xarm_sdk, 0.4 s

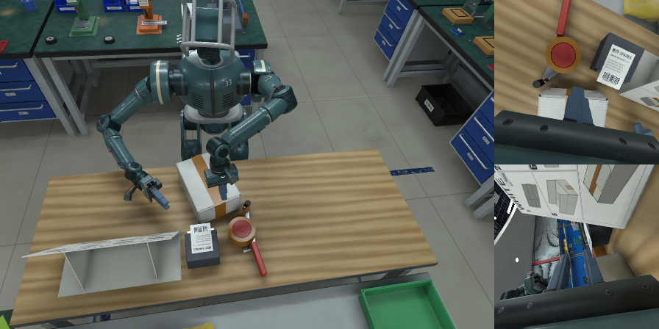R 540 -193 119, 75 66 -5, -3 -4 -100, 24. L 566 28 200, 27 7 -96, 25 -97 0, 0. Base. Camera 1172 9 1167, -61 10 -79, 9 99 5
right.set_servo_cartesian([539.8, -193.5, 119.0, -92.9, -0.3, -48.4])
right.set_gripper_position(189)
left.set_servo_cartesian([566.2, 28.1, 200.2, -179.8, -16.4, 14.4])
left.set_gripper_position(0)
base.move(0.0, 0.0, 0.0)

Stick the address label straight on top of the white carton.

right.set_servo_cartesian([539.7, -193.5, 119.1, -92.9, -0.3, -48.4])
left.set_servo_cartesian([519.6, -19.4, 218.5, -179.8, -14.2, 14.9])
left.set_gripper_position(2)
